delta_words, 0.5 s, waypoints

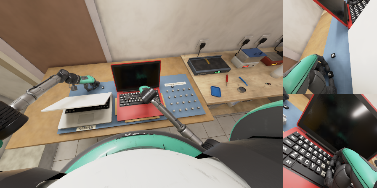R 10 581 337, 0 100 1, -12 -1 99, 5, tips 17 32 107, 19 60 108, 6 44 64, -10 42 58, -22 41 52. L -357 604 429, 0 100 0, -78 0 -62, 13, tips 17 -26 106, 18 -65 108, 7 -43 74, -10 -41 66, -22 -39 60. Base. Head -7 58. Camera 1465, 0 85 53, 100 0 0

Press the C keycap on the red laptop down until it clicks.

R up 1 close 2t500501500i500499500m500500500r500500500l500500500 L right 0 close 7t501496499i501506499m500500497r500500497l501500497 B500500500 E500500
